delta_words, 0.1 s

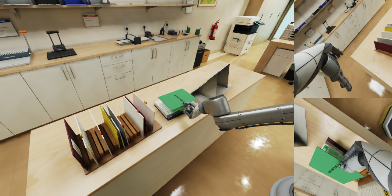R 229 489 565, -47 16 87, 7 99 -14, 0, tips 18 46 134, 18 57 136, 7 48 68, -11 46 60. L -574 209 158, 0 100 0, 25 0 -97, 104, tips 9 10 133, 25 -112 135, 6 -113 135, -11 -113 131. Base. Head -14 38. Camera 587, 0 62 79, 100 0 0

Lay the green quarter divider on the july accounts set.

R left 1 down 1 away 3t505539477i509458473m500500500r500499501 L right 0 B500500500
